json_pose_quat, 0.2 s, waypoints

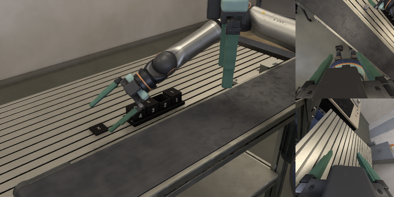R 650 -204 126, 74 35 -57, 67 -44 60, 80. L 348 -7 374, 0 0 -100, 0 -100 0, 80. Camera 415 558 638, 12 -86 -50, -99 -12 -2
{"right": {"position": [0.650, -0.204, 0.126], "rotation": [0.085, 0.717, 0.521, 0.455], "gripper": 0.080}, "left": {"position": [0.348, -0.007, 0.374], "rotation": [0.000, 1.000, 0.000, 0.000], "gripper": 0.080}}

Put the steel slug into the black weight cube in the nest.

{"right": {"position": [0.634, -0.215, 0.097], "rotation": [0.046, 0.788, 0.460, 0.408]}}
